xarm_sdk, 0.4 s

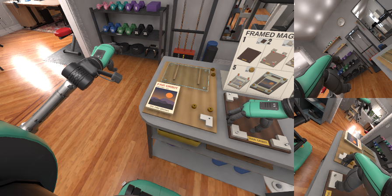R 447 -220 873, 0 -1 -100, 20 98 -1, 57, tips 15 11 125, 24 83 126, 7 83 126, -10 40 66, -21 39 59. L 524 319 1013, 66 13 -74, -74 -3 -67, 57, tips 15 -11 124, 24 -83 125, 6 -83 126, -10 -40 66, -22 -39 60. Base. Head 19 42. Camera 131 28 1296, 61 25 -75, 33 -94 -4
right.set_servo_cartesian([447.3, -220.5, 873.2, -179.6, 0.0, 168.2])
right.set_gripper_position(506)
right.move_thumb(15.3, 10.7, 124.5)
right.move_index(24.0, 82.9, 125.7)
right.move_middle(6.7, 82.9, 125.6)
right.move_ring(-9.7, 40.3, 65.9)
right.move_little(-21.1, 39.5, 59.4)
left.set_servo_cartesian([523.7, 318.7, 1012.9, -138.0, 4.2, -83.9])
left.set_gripper_position(505)
left.move_thumb(15.4, -10.8, 124.3)
left.move_index(23.7, -82.7, 125.1)
left.move_middle(5.9, -82.9, 125.7)
left.move_ring(-10.2, -39.9, 65.9)
left.move_little(-21.6, -38.7, 59.6)
base.move(0.0, 0.0, 0.0)
head.move(19.5, 42.3)

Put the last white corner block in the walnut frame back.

right.set_servo_cartesian([453.6, -198.4, 874.8, -179.7, 0.3, 150.3])
right.set_gripper_position(503)
right.move_thumb(14.9, 10.8, 124.5)
right.move_index(24.0, 83.4, 125.7)
right.move_middle(6.7, 82.8, 125.7)
right.move_ring(-9.8, 40.3, 65.1)
right.move_little(-21.7, 39.5, 59.5)
left.set_servo_cartesian([523.7, 318.7, 1013.0, -138.0, 4.2, -83.9])
left.move_thumb(15.3, -11.1, 124.3)
left.move_middle(5.9, -83.5, 125.6)
left.move_little(-21.5, -39.2, 59.8)
base.move(0.0, -0.1, 0.0)
head.move(19.5, 42.2)
